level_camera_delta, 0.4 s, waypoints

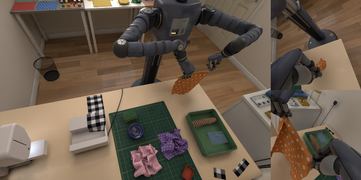R 380 630 600, 11 98 13, 76 0 -65, 0, tips 14 45 124, 21 53 126, 4 50 125, -12 47 122, -28 49 110. L 591 620 663, 20 94 -28, 54 -34 -77, 0, tips 11 -49 123, 21 -43 123, 3 -57 128, -13 -47 121, -28 -49 110. Base. Camera 1677, 6 81 58, 100 -8 0

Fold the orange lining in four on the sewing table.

R494500525506499504500t504528486i498482492m500492496r500500500l500500500 L496500523502500501500t507477488i498510494m502516492r500499500l500500500 B500500500
